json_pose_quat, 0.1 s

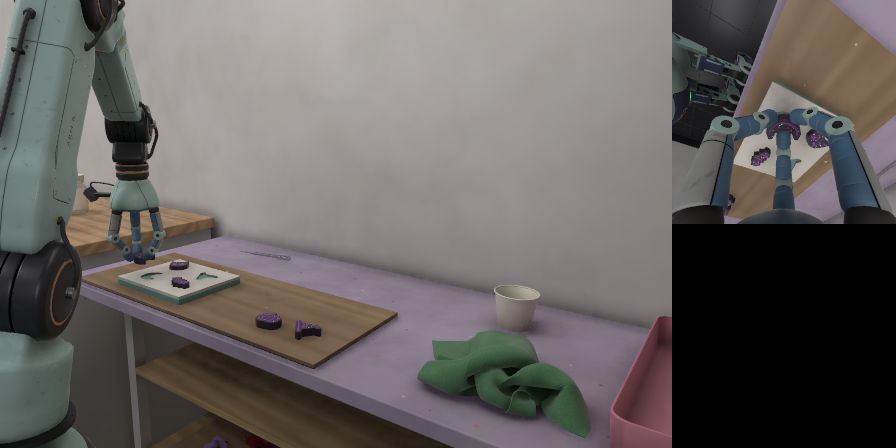R 256 277 71, 0 1 -100, 100 9 0, 18, tips 0 -17 146, 15 8 146, -15 8 146. Camera -215 -677 357, 72 65 -22, 67 -74 1
{"arm": {"position": [0.256, 0.277, 0.071], "rotation": [0.002, -0.674, -0.739, -0.005], "gripper": 0.018, "thumb": [0.000, -0.017, 0.146], "index": [0.015, 0.008, 0.146], "middle": [-0.015, 0.008, 0.146]}}

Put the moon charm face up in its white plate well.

{"arm": {"position": [0.262, 0.264, 0.056], "rotation": [-0.003, -0.695, -0.719, -0.002], "gripper": 0.003, "thumb": [0.000, -0.011, 0.143], "index": [0.005, 0.003, 0.142], "middle": [-0.004, 0.002, 0.141]}}
